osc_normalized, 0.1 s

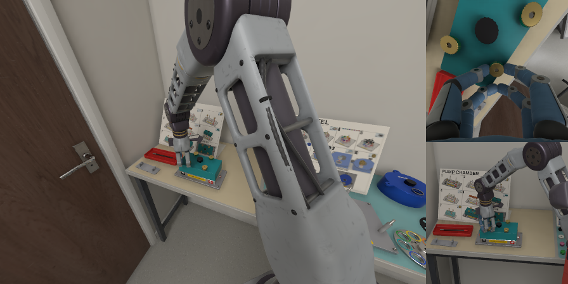R 823 128 97, 1 0 -100, -99 15 -1, 19, tips 18 -18 146, 18 17 146, -18 6 142, -18 -5 142. Base. Head -18 33. Camera 297 162 541, 80 -26 -54, -31 -95 0

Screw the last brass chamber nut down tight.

[0.015, -0.006, 0.001, 0.000, 0.000, -0.232, 0.93, 0.000, 0.000, 0.000, 0.000, 0.000, 0.000, 0.000, 0.000, 0.000, 0.000, 0.000, 0.000, 0.000, 0.000, 0.000, 0.000, 0.000]
